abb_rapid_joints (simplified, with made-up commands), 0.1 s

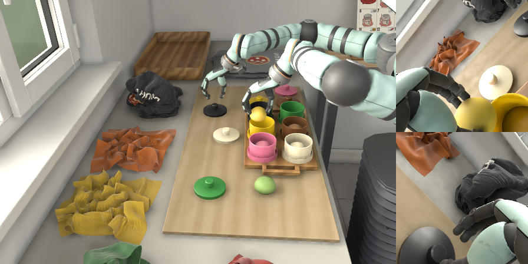R joints 95 61 -67 82 88 -77 69, 706 -227 76, 0 0 -100, 100 0 0, 33, tips 12 16 104, 20 62 105, 6 62 105. L joints 128 42 -89 102 102 -93 119, 559 -17 135, 0 1 -100, -100 0 0, 38, tips 13 -14 104, 20 -65 105, 5 -65 105. Torso joints 119. Base. Camera 603 987 690, 12 -84 -53, -99 -11 -5
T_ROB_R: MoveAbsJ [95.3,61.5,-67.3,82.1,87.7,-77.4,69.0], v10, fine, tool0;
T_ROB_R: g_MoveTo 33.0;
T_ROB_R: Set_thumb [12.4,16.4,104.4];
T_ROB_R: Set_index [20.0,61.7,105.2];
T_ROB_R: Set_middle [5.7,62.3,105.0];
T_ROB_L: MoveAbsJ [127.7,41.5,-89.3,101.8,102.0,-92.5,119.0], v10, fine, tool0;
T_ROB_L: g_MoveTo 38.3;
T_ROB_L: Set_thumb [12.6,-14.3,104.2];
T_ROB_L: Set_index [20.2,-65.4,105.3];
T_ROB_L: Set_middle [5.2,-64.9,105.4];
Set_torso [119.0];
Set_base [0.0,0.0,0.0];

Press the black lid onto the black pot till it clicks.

T_ROB_R: MoveAbsJ [95.3,61.4,-67.3,82.2,87.4,-77.4,69.3], v10, fine, tool0;
T_ROB_R: g_MoveTo 33.4;
T_ROB_R: Set_thumb [12.5,16.2,104.4];
T_ROB_R: Set_middle [5.6,62.7,105.0];
T_ROB_L: MoveAbsJ [128.0,38.0,-90.0,101.6,101.5,-92.7,122.5], v200, fine, tool0;
T_ROB_L: g_MoveTo 23.6;
T_ROB_L: Set_thumb [13.0,-21.1,103.2];
T_ROB_L: Set_index [19.8,-63.5,104.9];
T_ROB_L: Set_middle [5.2,-61.0,104.6];
Set_base [0.0,0.2,0.0];
